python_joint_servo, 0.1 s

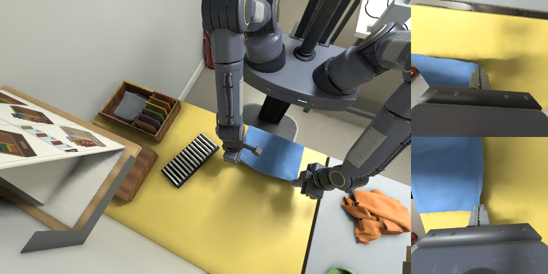R joints -9 58 -6 98 -6 25 -79, 472 -87 46, 0 21 -98, 100 1 0, 2. L joints -17 59 -30 100 43 31 53, 471 151 47, 0 -26 -97, 100 1 0, 2. Torso joints 585. Base. Camera 740 -70 801, -36 -21 -91, -43 90 -4
right.servo_j([-0.161, 1.017, -0.110, 1.717, -0.102, 0.428, -1.386])
right.gripper.move(0.002)
left.servo_j([-0.289, 1.036, -0.526, 1.745, 0.743, 0.548, 0.920])
left.gripper.move(0.002)
torso.move(0.585)
base.move(0.000, 0.000, 0.000)

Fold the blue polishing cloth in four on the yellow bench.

right.servo_j([-0.144, 1.060, -0.102, 1.600, -0.101, 0.497, -1.401])
right.gripper.move(0.000)
left.servo_j([-0.290, 1.083, -0.548, 1.637, 0.728, 0.605, 0.962])
left.gripper.move(0.000)
